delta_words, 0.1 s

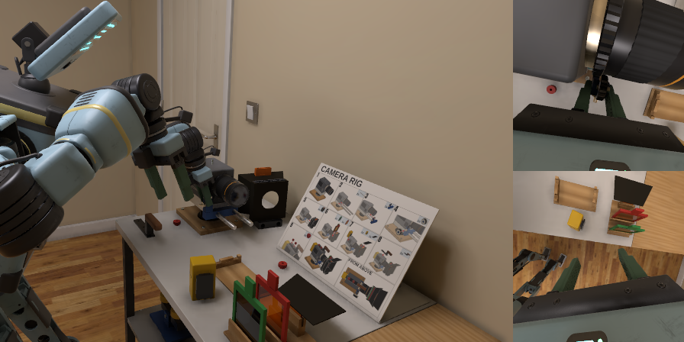R -149 304 812, 33 94 8, 78 -22 -58, 70. L -129 490 1261, 27 95 16, 54 -1 -84, 25. Base. Camera 1474, 2 29 96, 100 -6 0

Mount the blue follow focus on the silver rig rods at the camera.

R right 0 L left 9 away 14 tipaway 0 close 25 B500500500
